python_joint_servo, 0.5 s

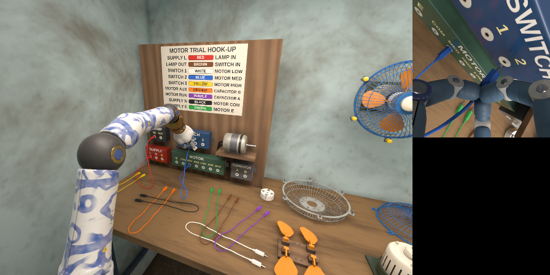R joints -25 20 -22 72 0 50 72, 686 67 209, 64 -5 -76, 31 -89 33, 1, tips 0 -9 133, 6 3 130, -8 6 133. Torso joints 327. Base. Camera -66 -306 547, 88 35 -33, 37 -93 2
arm.servo_j([-0.434, 0.357, -0.376, 1.253, -0.008, 0.865, 1.252])
arm.gripper.move(0.001)
arm.move_thumb(0.000, -0.009, 0.133)
arm.move_index(0.006, 0.003, 0.130)
arm.move_middle(-0.008, 0.006, 0.133)
torso.move(0.327)
base.move(0.000, 0.000, 0.000)

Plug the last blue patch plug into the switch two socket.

arm.servo_j([-0.413, 0.398, -0.369, 1.193, 0.013, 0.882, 1.241])
arm.move_thumb(0.000, -0.004, 0.130)
arm.move_index(0.003, 0.001, 0.128)
arm.move_middle(-0.001, 0.001, 0.128)
